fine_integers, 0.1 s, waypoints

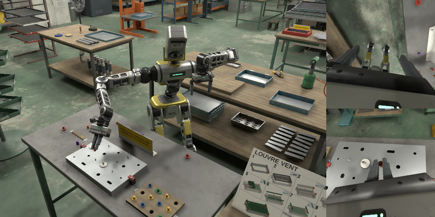R 478 -642 113, 57 -48 -67, -65 -76 -1, 12. L 402 34 312, 0 0 -100, 0 -100 0, 110. Base. Camera 1734 -683 1051, -82 29 -50, 33 94 0
47821,-64190,11295,24808,-9166,11037,1161,40186,3442,31192,-31415,0,-21,11000,0,0,0

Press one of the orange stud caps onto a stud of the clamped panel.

52155,-61123,10989,24860,-9077,11082,18,40192,3359,31164,-31418,1,-14,11000,-6,1,-12
